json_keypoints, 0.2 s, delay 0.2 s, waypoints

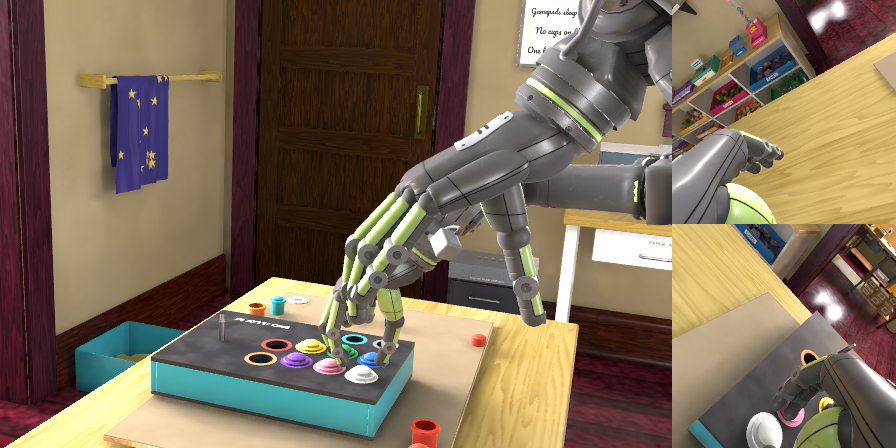R 487 -113 92, -1 0 -100, 100 0 -1, 30, tips 15 24 124, 24 69 126, 6 69 126, -10 41 61, -22 40 55. L 423 267 293, 0 0 -100, -100 0 0, 96, tips 15 12 123, 21 -106 124, 4 -106 125, -13 -107 122, -28 -104 102. Base. Camera 469 773 461, 6 -97 -23, -100 -8 5
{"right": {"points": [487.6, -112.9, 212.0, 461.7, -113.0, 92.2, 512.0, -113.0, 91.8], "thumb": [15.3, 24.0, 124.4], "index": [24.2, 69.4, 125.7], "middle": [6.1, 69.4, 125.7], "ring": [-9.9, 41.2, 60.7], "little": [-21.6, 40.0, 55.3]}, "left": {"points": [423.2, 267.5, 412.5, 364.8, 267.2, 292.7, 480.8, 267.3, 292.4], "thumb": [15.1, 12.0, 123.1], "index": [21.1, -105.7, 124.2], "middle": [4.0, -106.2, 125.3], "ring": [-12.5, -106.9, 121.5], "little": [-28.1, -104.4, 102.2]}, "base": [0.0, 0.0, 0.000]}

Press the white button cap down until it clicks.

{"right": {"points": [486.6, -113.1, 210.6, 469.3, -113.3, 90.8, 502.1, -113.3, 90.5], "thumb": [14.9, 31.8, 124.3], "index": [24.2, 58.6, 125.7], "middle": [6.0, 58.9, 125.7], "ring": [-9.9, 39.7, 65.8], "little": [-20.8, 39.4, 59.7]}, "left": {"points": [422.3, 266.8, 412.9, 364.1, 266.7, 293.0, 480.1, 266.7, 292.8]}, "base": [0.2, 0.3, 0.001]}
